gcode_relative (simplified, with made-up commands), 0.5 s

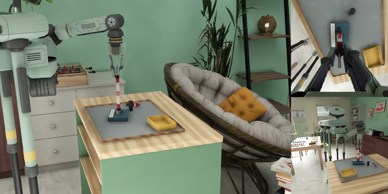R 594 13 227, 0 0 -100, 83 -56 0, 19. Base. Camera -270 -1560 615, 52 81 -27, 83 -55 -2

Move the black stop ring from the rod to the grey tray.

G91 G1 X0.1 Y0.2 Z48.3 A0.0 B0.0 C0.0 S15.7
